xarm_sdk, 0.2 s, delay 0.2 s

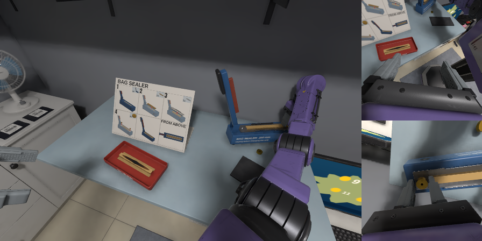R 138 -850 940, -1 0 -100, 61 79 -1, 33. L 449 47 1167, -22 -75 -62, -97 26 3, 94. Base. Camera 110 -60 1451, 54 -53 -65, -71 -71 0
right.set_servo_cartesian([138.3, -849.7, 940.3, -179.5, -0.2, 142.6])
right.set_gripper_position(301)
left.set_servo_cartesian([448.9, 46.9, 1167.1, 177.0, -51.8, -102.6])
left.set_gripper_position(850)
base.move(0.0, 0.0, 0.0)

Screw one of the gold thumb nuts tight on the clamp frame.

right.set_servo_cartesian([138.2, -849.4, 940.1, -179.9, -0.6, 187.2])
left.set_servo_cartesian([448.9, 47.0, 1167.1, 177.0, -51.8, -102.6])
